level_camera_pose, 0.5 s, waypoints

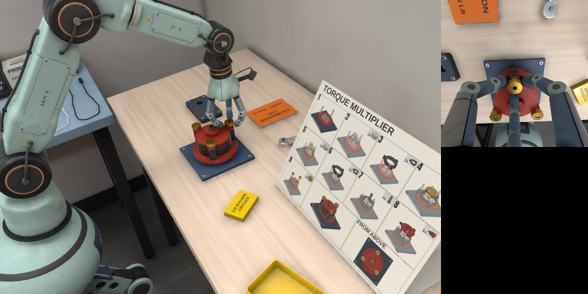R -70 688 989, 1 100 0, -10 0 -99, 35, tips 0 -25 147, 22 12 146, -22 13 146. Base. Camera 791, -8 62 78, 99 14 0
R482672497501600500490500401035t500500500i500500500m500500500 B500500500

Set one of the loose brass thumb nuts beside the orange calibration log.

R482673497501600500424501434025t500506500i496498500m504498500
